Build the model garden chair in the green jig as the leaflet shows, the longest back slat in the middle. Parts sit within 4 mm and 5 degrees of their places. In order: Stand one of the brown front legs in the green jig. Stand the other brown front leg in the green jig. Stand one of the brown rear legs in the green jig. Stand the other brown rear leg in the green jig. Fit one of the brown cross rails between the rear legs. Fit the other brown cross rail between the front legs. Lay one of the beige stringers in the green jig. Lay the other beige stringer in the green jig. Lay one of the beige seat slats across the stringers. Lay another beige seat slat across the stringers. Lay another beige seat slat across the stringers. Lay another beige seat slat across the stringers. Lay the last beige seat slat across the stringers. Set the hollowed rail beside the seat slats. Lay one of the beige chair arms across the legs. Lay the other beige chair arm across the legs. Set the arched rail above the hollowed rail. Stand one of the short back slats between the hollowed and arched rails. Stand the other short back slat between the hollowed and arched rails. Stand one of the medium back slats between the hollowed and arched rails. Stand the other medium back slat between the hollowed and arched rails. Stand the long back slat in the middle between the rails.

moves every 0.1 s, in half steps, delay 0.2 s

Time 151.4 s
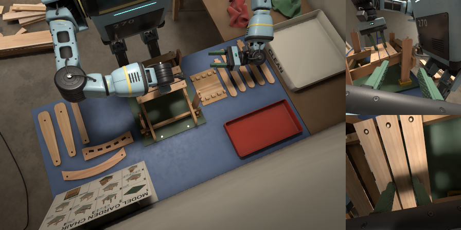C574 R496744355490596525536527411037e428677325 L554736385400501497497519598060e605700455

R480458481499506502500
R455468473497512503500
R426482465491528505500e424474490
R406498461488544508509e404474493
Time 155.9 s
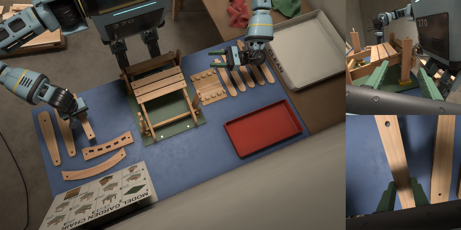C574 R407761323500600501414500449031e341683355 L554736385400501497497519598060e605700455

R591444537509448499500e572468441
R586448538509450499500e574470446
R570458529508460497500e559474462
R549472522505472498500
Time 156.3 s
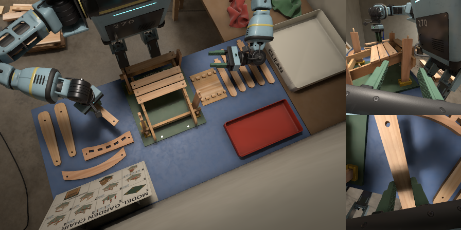C574 R428747330498600507441505420031e355676341 L554736385400501497497519598060e605700455

R526486511503486499500
R507496503
R500500500
hold
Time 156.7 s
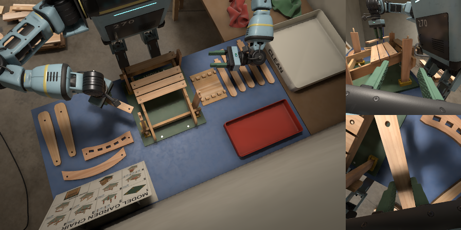C574 R440741335497599510460508409031e366672334 L555736385400501497497519598060e606700455

R504498502500498500500
R520490510503488499500
R540480519505476498500
R561468530509464499500
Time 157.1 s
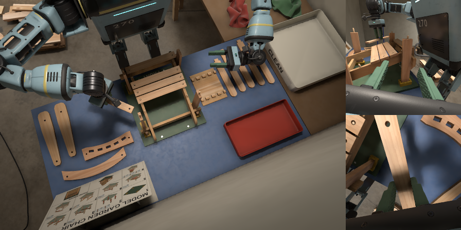C574 R440740335498599511461509408031e366672334 L554736385400501497497519598060e605700455

R577458538510456497500
R588456545512450496500e596476472
R589456547513448495500e602476479
R590456550513450495500e606482485
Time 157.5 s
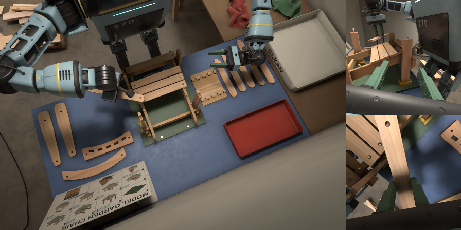C574 R453734341496599515486514402031e379669329 L554736385400501497497519598060e605700455

R589458552513452495500e605488491
R588466554512462496500e605492498
R588474555508474497500e602492505
R576496557505488498500e589500509
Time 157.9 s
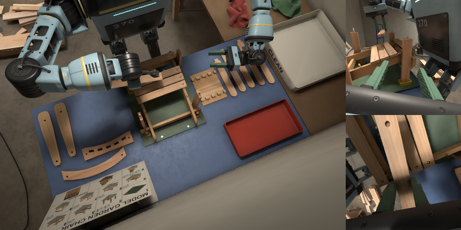C574 R473724352492597522524524406031e402664325 L554736385400501497497519598060e605700455

R559518557e572504510
R531540545501500498500
R509552530
R496554520
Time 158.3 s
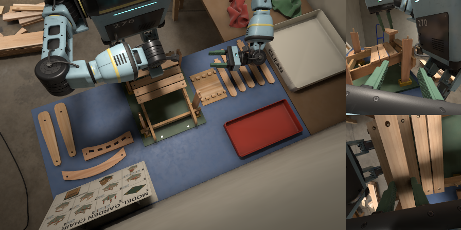C574 R489723364490596525536528411031e422664326 L555736385400501497497519598060e605700455

R494546515
R497526507
hold
hold
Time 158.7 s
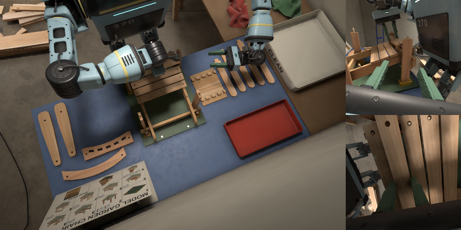C574 R490734370490596525536527411031e426669326 L554736385400501497497519598060e605700455

hold
R497510501
R497518503
R496520505
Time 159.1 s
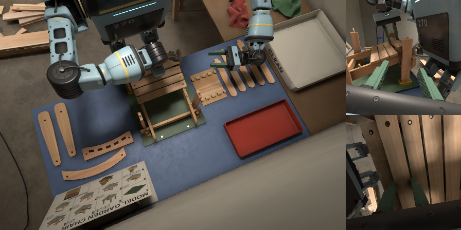C574 R490735370491596525536527411031e426670326 L554736385400501497497519598060e605700455

R498518506
hold
R500502500
R500500500501500498500
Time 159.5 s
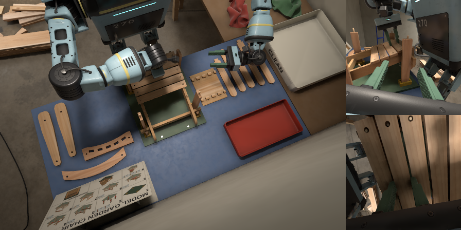C574 R489739371490596525536527411031e426672326 L554736385400501497497519598060e605700455

hold
R500500500500500500515
R500500500500500500506
hold
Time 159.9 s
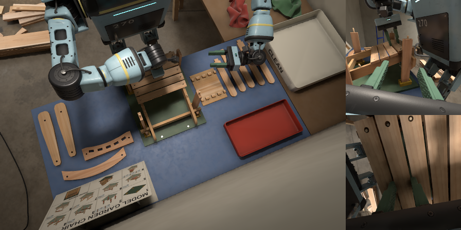C574 R489739371491596526536527411031e426672325 L554736385400501497497519598060e605700455

hold
R501498498
R501480492
R500460485
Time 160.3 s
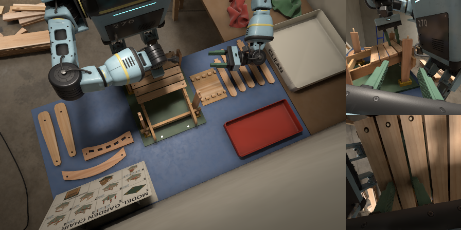C574 R489739371491596526536527411037e426672325 L554736385400501497497519598060e605700455

R483462467
R463478448
R442498431e424496490
R428516418497500501521
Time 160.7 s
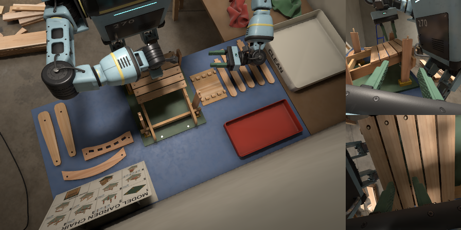C574 R487732365491596526536527411037e422670325 L555736385400501497497519598060e605700455

R421526413492500499500
R422532412489500495500
R424532411485500494500
R425532409483500495500e414508514
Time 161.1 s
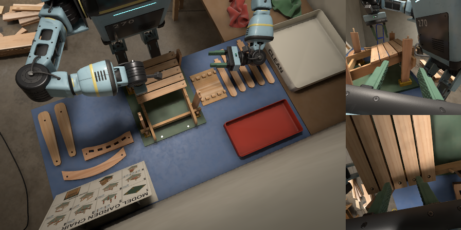C574 R471736348492597522536523410057e403671324 L554736385400501497497519598060e605700455

R431530405481500494500e423504518
R437530401481500494500
R442536398483500495500
R449544399485500494500
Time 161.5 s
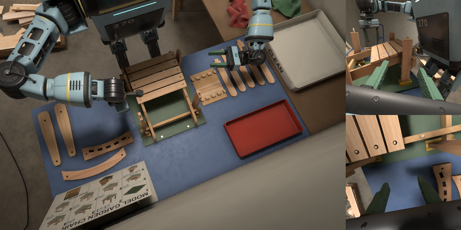C574 R455743327497600510537510408058e383673327 L554736385400501497497519598060e605700455

R452550400489500495500
R456556402
R460560408
R465564416498500499500e514524493
